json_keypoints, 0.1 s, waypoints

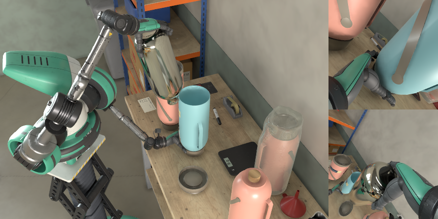R 330 195 1686, 18 24 -95, 26 92 28, 96, tips 16 -18 120, 21 115 118, 3 112 122, -12 112 119, -28 110 98. L 377 433 952, 97 8 -21, 9 -100 1, 96, tips 15 27 113, 21 -122 113, 4 -124 112, -13 -122 112, -28 -117 93. Camera 890 -788 2393, -35 65 -67, 90 44 -4
{"right": {"points": [307.7, 166.9, 1800.4, 314.7, 141.5, 1669.7, 345.1, 248.7, 1702.0], "thumb": [15.6, -17.9, 119.7], "index": [20.7, 114.8, 117.7], "middle": [2.9, 112.2, 121.9], "ring": [-12.3, 112.2, 118.8], "little": [-27.9, 109.6, 98.3]}, "left": {"points": [259.8, 422.8, 977.4, 381.6, 374.9, 952.4, 371.6, 490.4, 951.3], "thumb": [14.9, 27.1, 113.5], "index": [21.0, -122.0, 112.6], "middle": [4.3, -124.3, 112.3], "ring": [-12.7, -121.6, 112.4], "little": [-28.1, -116.9, 92.5]}}

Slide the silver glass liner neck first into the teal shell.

{"right": {"points": [306.8, 165.8, 1802.5, 313.4, 141.0, 1671.7, 344.5, 247.8, 1704.5], "thumb": [12.1, 9.2, 124.7], "index": [16.6, 89.9, 123.7], "middle": [6.4, 97.0, 124.1], "ring": [-12.3, 112.2, 119.0], "little": [-28.0, 111.0, 96.9]}, "left": {"points": [259.7, 422.7, 978.2, 381.5, 375.0, 952.9, 371.3, 490.5, 951.5], "thumb": [15.0, 23.7, 115.5], "index": [20.9, -119.1, 115.3], "middle": [4.4, -120.6, 116.1], "ring": [-12.6, -119.4, 113.5], "little": [-28.2, -115.2, 94.2]}}
